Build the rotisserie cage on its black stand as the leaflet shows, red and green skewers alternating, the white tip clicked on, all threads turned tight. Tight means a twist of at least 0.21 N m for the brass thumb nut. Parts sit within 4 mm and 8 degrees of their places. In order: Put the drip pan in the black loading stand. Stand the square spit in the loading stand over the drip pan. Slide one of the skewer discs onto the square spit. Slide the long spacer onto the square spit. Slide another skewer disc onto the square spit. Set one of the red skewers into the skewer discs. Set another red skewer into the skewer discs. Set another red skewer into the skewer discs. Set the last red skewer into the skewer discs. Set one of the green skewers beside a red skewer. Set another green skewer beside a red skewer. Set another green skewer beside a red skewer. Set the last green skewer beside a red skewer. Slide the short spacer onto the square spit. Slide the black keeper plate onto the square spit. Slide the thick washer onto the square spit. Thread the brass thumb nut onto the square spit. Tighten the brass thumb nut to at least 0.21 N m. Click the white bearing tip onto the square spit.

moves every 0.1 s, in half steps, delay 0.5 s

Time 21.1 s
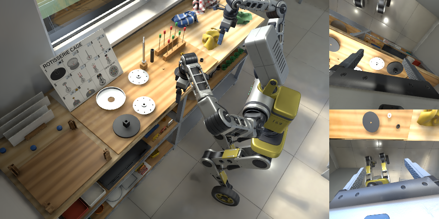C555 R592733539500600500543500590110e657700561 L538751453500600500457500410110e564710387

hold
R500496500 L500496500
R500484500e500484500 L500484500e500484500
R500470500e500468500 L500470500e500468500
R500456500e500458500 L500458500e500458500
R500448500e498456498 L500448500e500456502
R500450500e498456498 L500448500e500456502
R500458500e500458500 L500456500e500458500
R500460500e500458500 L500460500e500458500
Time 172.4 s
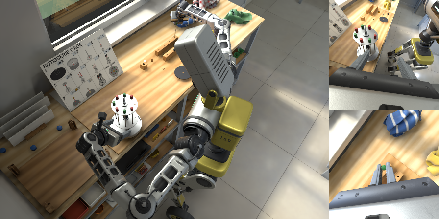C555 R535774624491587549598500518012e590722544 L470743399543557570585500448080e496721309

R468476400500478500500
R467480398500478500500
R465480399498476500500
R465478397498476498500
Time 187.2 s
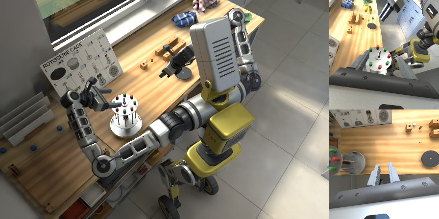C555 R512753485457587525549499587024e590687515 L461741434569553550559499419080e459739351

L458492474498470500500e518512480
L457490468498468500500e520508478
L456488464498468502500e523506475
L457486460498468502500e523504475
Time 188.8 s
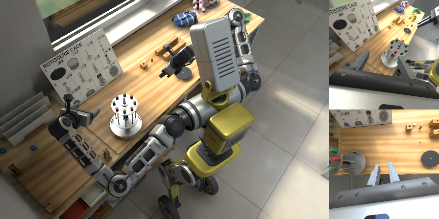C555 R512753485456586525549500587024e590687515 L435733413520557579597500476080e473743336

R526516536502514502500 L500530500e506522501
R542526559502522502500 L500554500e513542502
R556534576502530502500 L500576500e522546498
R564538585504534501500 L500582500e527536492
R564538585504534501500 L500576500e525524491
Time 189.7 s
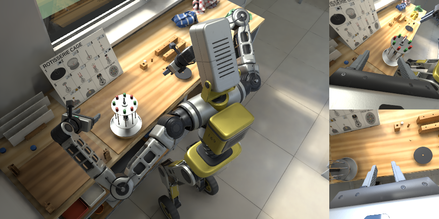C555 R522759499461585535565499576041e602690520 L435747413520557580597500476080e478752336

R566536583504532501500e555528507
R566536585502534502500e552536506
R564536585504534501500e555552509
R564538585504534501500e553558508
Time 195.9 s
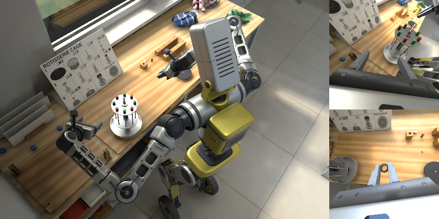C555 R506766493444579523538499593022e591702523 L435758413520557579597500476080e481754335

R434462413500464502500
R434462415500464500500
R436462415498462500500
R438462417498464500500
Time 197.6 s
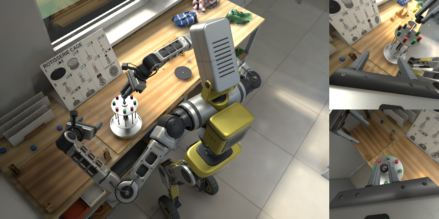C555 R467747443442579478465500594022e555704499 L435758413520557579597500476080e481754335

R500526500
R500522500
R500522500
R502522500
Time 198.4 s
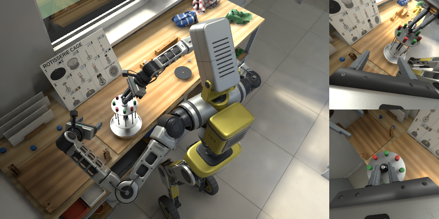C555 R467759443442579479465500594022e554710501 L435758413520557579597500476080e481754335

hold
hold
hold
R500498502
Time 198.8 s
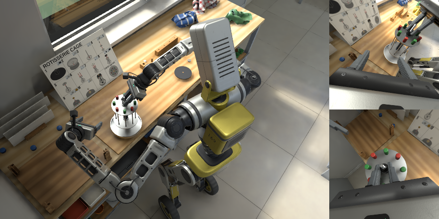C555 R467761443442579478465500594022e554710501 L435758413520557579597500476080e481754335

R511486504
R524468507
R536450515
R542442518
R535450513
R522468506
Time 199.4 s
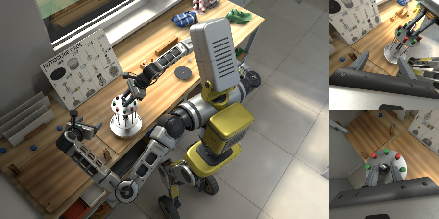C555 R467761443442579479465500594034e554710501 L435758413520557579597500476080e481754335

R509486502
hold
hold
hold
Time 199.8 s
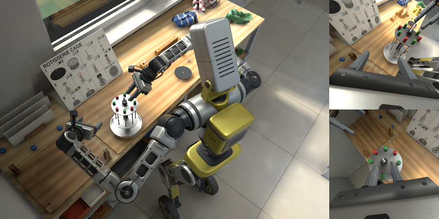C555 R474751446442579479465500594034e560705506 L435758413520557579597500476080e481754335

B500500505
B500500518
R500500498 B500500536
L501500496 B500500551
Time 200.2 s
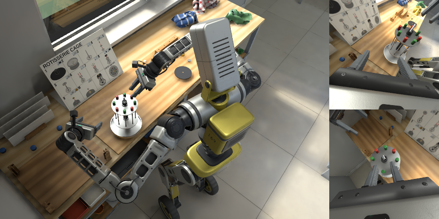C555 R477747447442579478465500594034e563702507 L435758413520557579597500476080e481754335

B500500559
R500500498 B500500559
B500500552
B500500539
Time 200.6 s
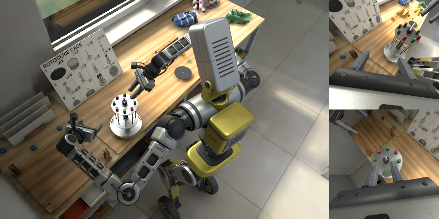C555 R475747442443579475460500592034e558703506 L435758406515558580598500481080e485754330

B500500521
L498500502
R499500504 L499500504
hold
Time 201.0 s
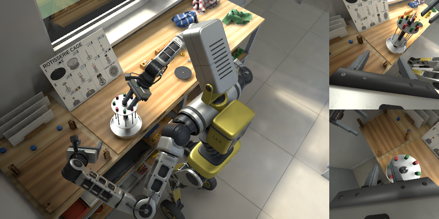C555 R472747424449579466445500583034e542702502 L439758381501557582600500498080e501754316

hold
hold
R511502522499506496540
R524504548501512494540
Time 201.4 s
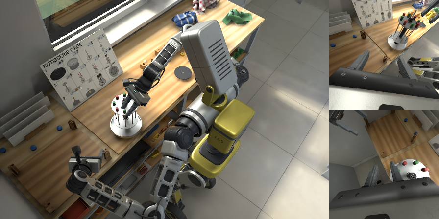C555 R472747421450579464442500581034e539702501 L440758377498557582600500502080e505754313

R537506572500518490540
R546508589500522488537
R550508598499524486500
R551508600499524486500
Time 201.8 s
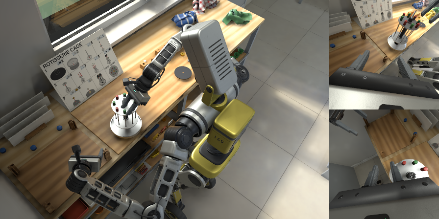C555 R472747421450579464442500581036e539703501 L440758377498557582600500502080e505754313

R550508598499524486500e568496556
R550508598501524485500
R552508598501524484500
R552508598499524484500
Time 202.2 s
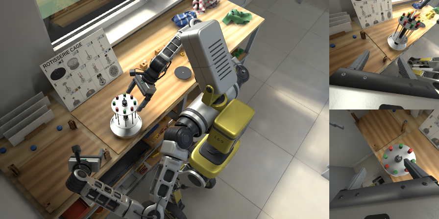C555 R482748441452583472457505590110e550701515 L440758377498557582600500502080e505754313

R550508598499524486500
R550510598501524485500e576508532
R552510598501524485500e577508525
R552508598501524485500e574512522
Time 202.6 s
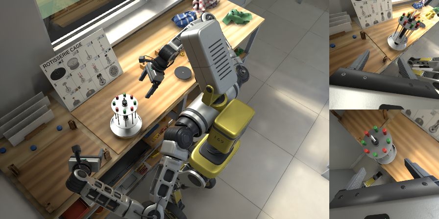C555 R493750462457588480474509596110e565702526 L440758377498557582600500502080e505754313

R552508598499524486500e573516518
R550508598499524486500
R550510598501524485500
R550518596501526484500
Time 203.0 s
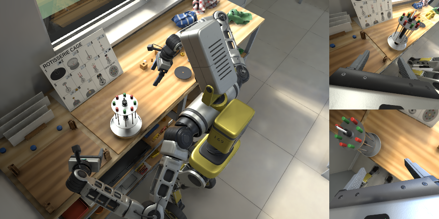C555 R503752481462591486491511599110e578704532 L440758377498557582600500502080e505754313

R551530592501526484500
R549540590501526485500e543520501
R546552585501526485500e537520501
R543560579499526486500e529520500
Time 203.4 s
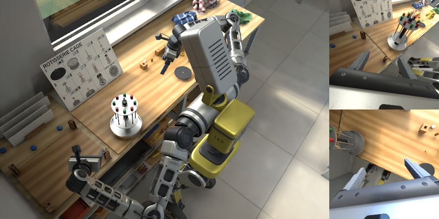C555 R516754505471595493513511599110e598709537 L440758377498557582600500502080e505754313

R541570573499524486500e523526502
R539574570501524485500e519528502
R538576568501524485500e511524502
R538576566501524485500
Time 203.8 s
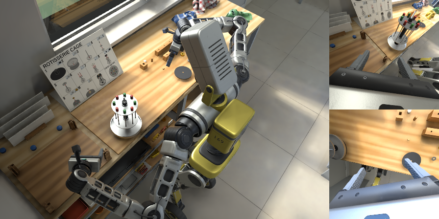C555 R526762524481598497533509594110e608714538 L440758377498557582600500502080e505754313

R537576562500524488500
R534572556500522488500
R520558539500514492500
R507542517
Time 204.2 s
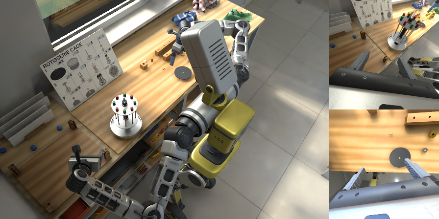C555 R535778540491600499550505586110e612719538 L440758377498557582600500502080e505754313

R503520504
hold
R500500500
hold
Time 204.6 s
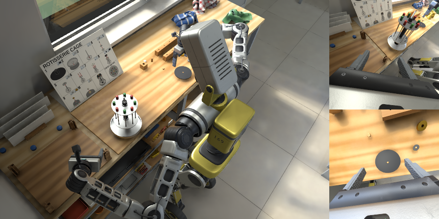C555 R542792551500600499563501578110e612723538 L440758377498557582600500502080e505754313

R500504500
R500518498
R498538498
R498556500
R500564500
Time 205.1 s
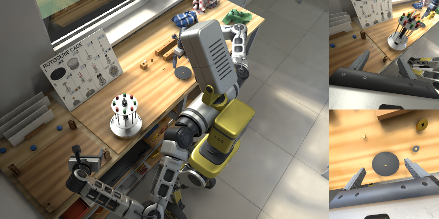C555 R542796552500600500563500577110e611725539 L440758377498557582600500502080e505754313

R500554498e487514505
R502538498e490506502
R505522495
R510512490
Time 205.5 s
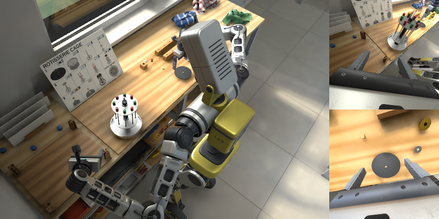C555 R542802552500600500563500577110e610727539 L440758377498557582600500502080e505754313

R514506489
R514502489500502500500
R511500492
R504500497
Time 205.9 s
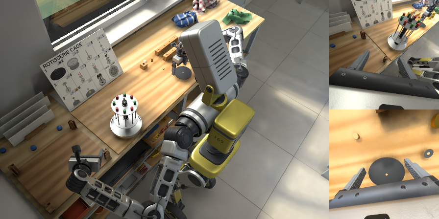C555 R542813552500600500563500577110e608729539 L440758377498557582600500502080e505754313

hold
R500500500500500500460
R500500500500500500460
R500500500500500500460
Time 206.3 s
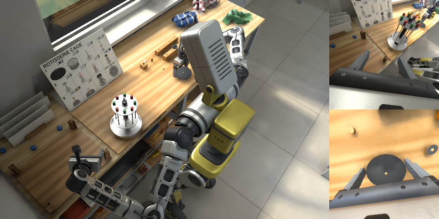C555 R545814549500600500564500577110e610730539 L440758377498557582600500502080e505754313

R500500500500500500490
R500500500500500500490
R500500500500500500490
hold
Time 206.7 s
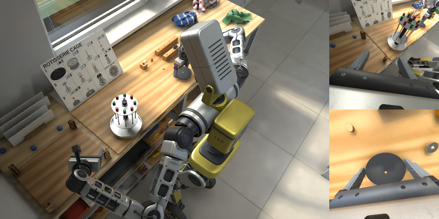C555 R545814549500600500564500577108e610730539 L440758377498557582600500502080e505754313

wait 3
R500482500
R500464500
R500460500
R500468500
R498480500
hold
hold
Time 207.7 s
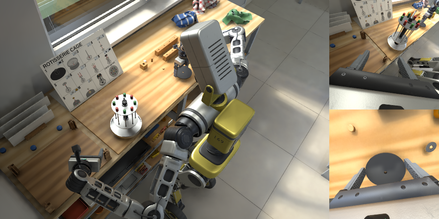C555 R545810549500600500564500577108e612729539 L440758377498557582600500502080e505754313

hold
B500500504
B500500518
B500500536
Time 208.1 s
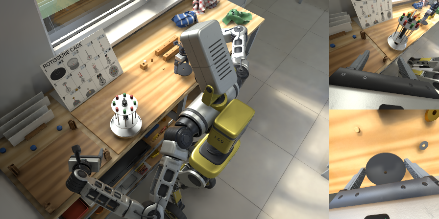C555 R545806549500600500564500577108e613727539 L440758377498557582600500502080e505754313

L499500496 B500500551
R498498498 B500500558
L502500498 B500500558
B500500552
R500500500 B500500539
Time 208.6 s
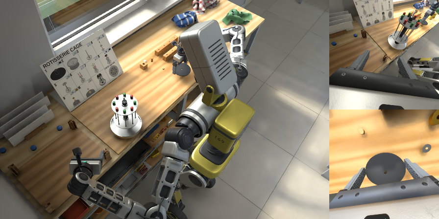C555 R540806548500600500561500579108e610727539 L441758372495558582600500505080e507754312

L498500502 B500500521
R502500502
L499500504
hold
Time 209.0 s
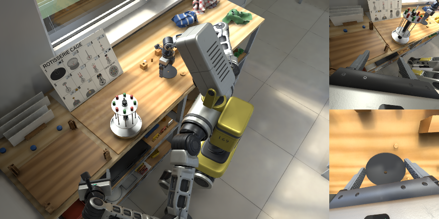C555 R518806540500600500547500588108e589727544 L451758350482557580597500522080e525754302

hold
hold
R490484482500508500500
R476468462500516500500
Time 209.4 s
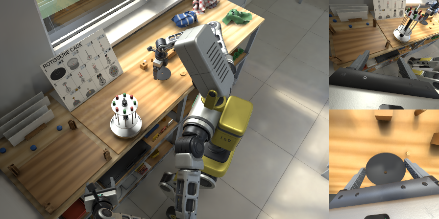C555 R511806537500600500542500591108e579727545 L454758344477557579596500528080e533754299

R464450444500522500500
R457438431500528500500
R454434424500530500500
R452434422500530500500
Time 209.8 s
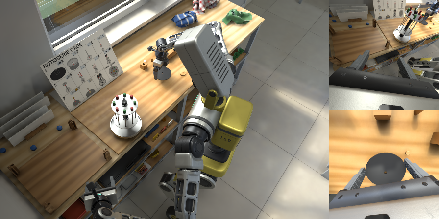C555 R510805536500600500544500590108e579727544 L454758344477557579596500528080e533754299

R452436424498532500500e436464478
R452434424498532500500
R454434424500530500500
R454434424500530500500
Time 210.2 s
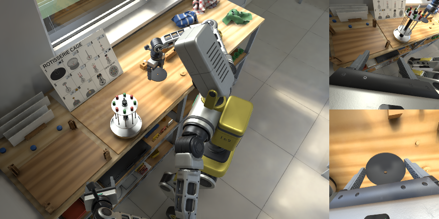C555 R503794524500600500558500581108e572724544 L454758344477557579596500528080e533754299

R454436424500532500500
R452436424500532500500
R452434424498530500500
R454434424498530500500e445458442
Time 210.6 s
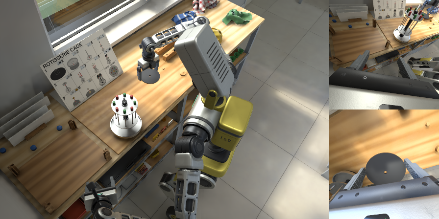C555 R492780507500600500576500565108e559717539 L454758344477557579596500528080e533754299

R454434424500532500500
R452436424500532500500
R454438426500530500500
R457442431500528502500
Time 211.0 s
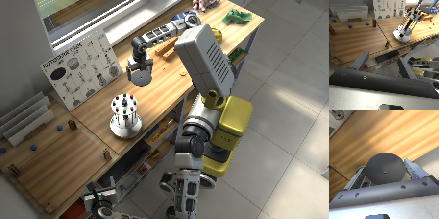C555 R481764488500600500590500543108e542708527 L454758344477557579596500528080e533754299

R470468451500520502500
R482496471500510500500
R492506489498504500500
hold
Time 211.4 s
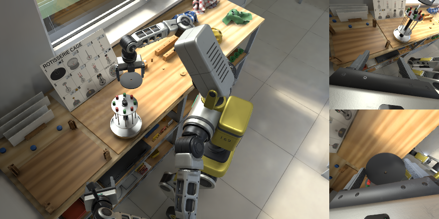C555 R471750472501600500598499520108e530700512 L454758344477558579596500528080e533754299

hold
hold
R501500484
R503500467
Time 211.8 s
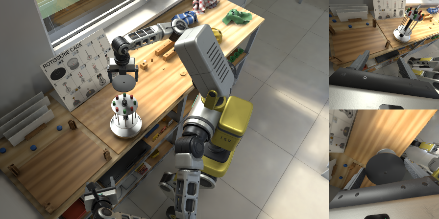C555 R466746464500600500599500510108e526699504 L454758344477557579596500528080e533754299

R506498450
R507498444
R505500446
R505502452
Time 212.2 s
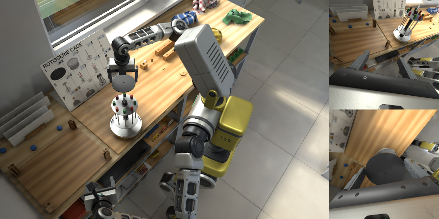C555 R466746464500600500600500510108e526699504 L454758344477557579596500528080e533754299

R504506471
R502510487
R500512498
R500512500
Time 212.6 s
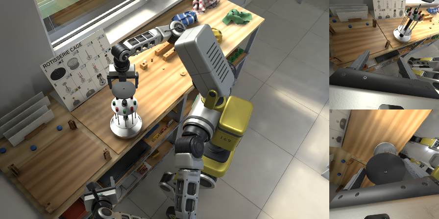C555 R467746452500600500599500510108e523698497 L454758344477557579596500528080e533754299

hold
R500502500
hold
hold
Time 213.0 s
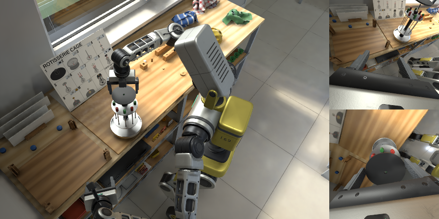C555 R468748448500600500599500510108e522698495 L454758344477557579596500528080e533754299

R500502500
R500504500
R500506500
R500508500e502496500
R500508500
R500506500
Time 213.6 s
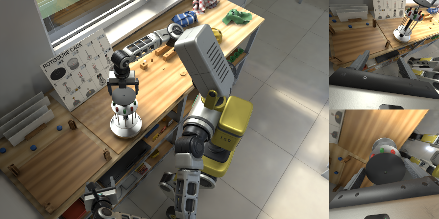C555 R468749448500600500599500510108e522699496 L454758344477557579596500528080e533754299

R500504500
hold
hold
R500510500
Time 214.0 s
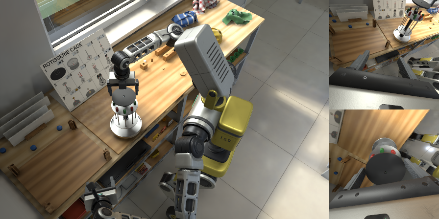C555 R468751448500600500599500510108e522699496 L454758344477557579596500528080e533754299

R500520500
R500526500
R500528500
R500522500
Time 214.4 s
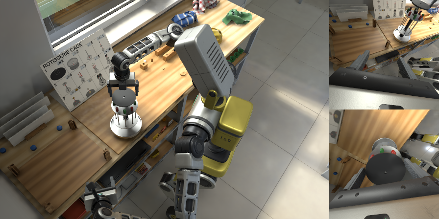C555 R468752448500600500599500510108e521699496 L454758344477557579596500528080e533754299

R500514500
R500508500
hold
hold
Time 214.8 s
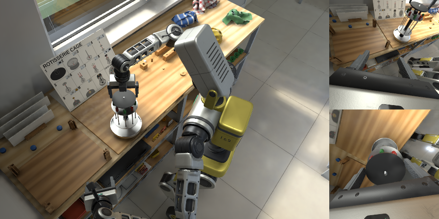C555 R468757448500600500599500510108e521701497 L454758344477557579596500528080e533754299

hold
R502498500500500500510
hold
R499498506
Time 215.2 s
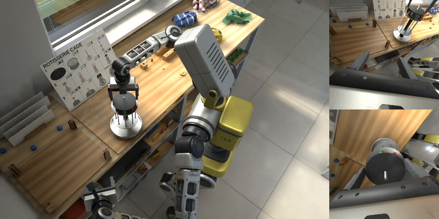C555 R467760448500600500599500510108e520702497 L454758344477557579596500528080e533754299

R498496519
R497480525
R497452525
R498438519
R498448513
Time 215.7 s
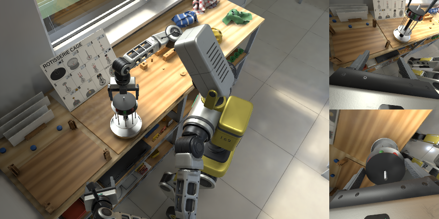C555 R468759448500600500599500510110e521702497 L454758344477557579596500528080e533754299

R499468506
R501486504
hold
hold
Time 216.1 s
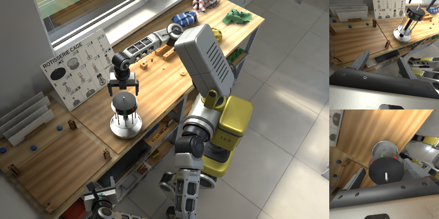C555 R467754452500600500599500510110e522701499 L454758344477557579596500528080e533754299

hold
B500500495
B500500482
L498500502 B500500464
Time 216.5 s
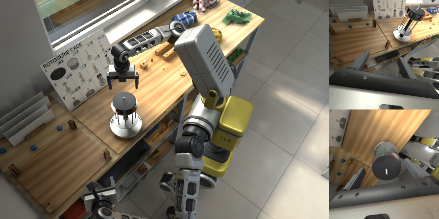C555 R467746454500600500599500510110e524698499 L454758344477557579596500528080e533754299

B500500449
R501500504 B500500440
R500500502 L500500502 B500500440
B500500448
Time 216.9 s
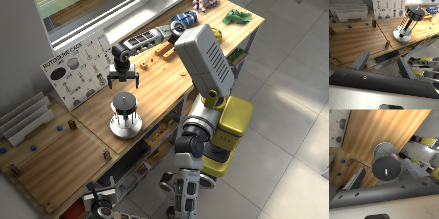C555 R468746456500600500600500508110e525698500 L453758346479557579597500525080e531754300

B500500461
L500500498 B500500479
R500500498 L499500496
R499500496 L501500496
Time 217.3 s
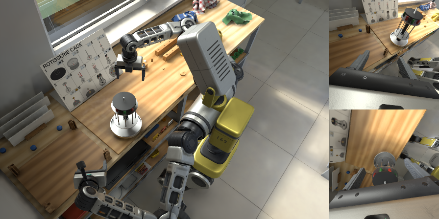C555 R477746474500600500600500491110e541698507 L443758368493557582600500509080e512754309

hold
hold
hold
hold
